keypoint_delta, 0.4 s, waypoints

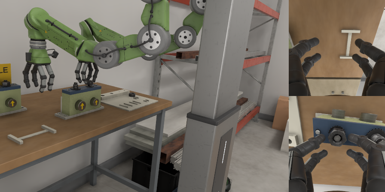R -261 277 1287, 0 100 0, -45 0 -89, 43, tips 19 -30 146, 18 29 147, -18 29 146, -18 -29 146. L -397 262 1022, 1 100 0, 82 -1 -57, 70, tips 18 43 146, 18 -43 146, -18 -43 146, -18 43 147. Base. Camera 426, 2 25 97, 100 -9 0

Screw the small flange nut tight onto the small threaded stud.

R501500485445500495553499503t500500500i500500500m500500500r500500500 L500500500504500498496500503t500500500m500500500r500501500 B500500500
